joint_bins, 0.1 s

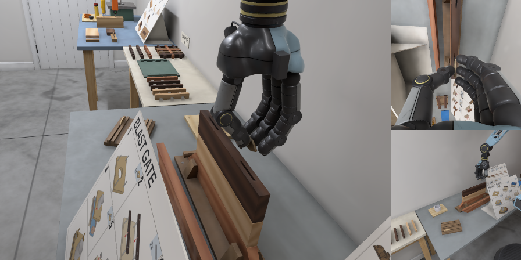R joints -3 22 20 119 -14 35 21, 604 194 1063, 10 3 -99, 98 19 10, 1, tips 0 -14 176, 30 9 177, 0 10 178, -30 10 177. Torso joints 575. Camera 454 -214 1305, 12 86 -50, 99 -10 8

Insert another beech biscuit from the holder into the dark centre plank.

128 131 127 128 128 124 127 0 128 128 128 128 128 128 128 128 128 128 128 128 128
